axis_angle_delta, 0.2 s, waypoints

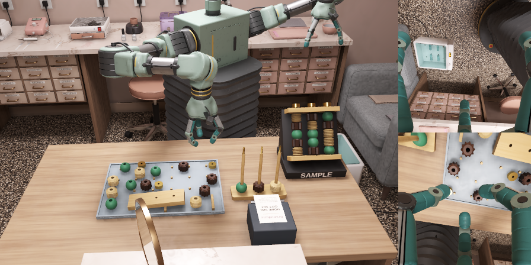R 441 -397 202, 1 0 -100, -81 -59 -1, 45, tips 0 -31 146, 26 15 146, -26 15 146. L 351 285 340, 0 0 -100, 0 -100 0, 142, tips 0 82 147, 71 -41 147, -71 -41 147. Base. Camera 1208 -1007 859, -66 52 -54, 62 78 -2

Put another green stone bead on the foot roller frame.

right position: -4.5 -3.0 -2.5; rotation: 0.00 0.01 1.00 6.0; index: 0.0 0.0 0.0; middle: 0.0 0.0 0.0
left position: 0.0 0.0 0.0; rotation: 0.17 -0.98 -0.09 0.1
base: 0.0 0.0 0.0
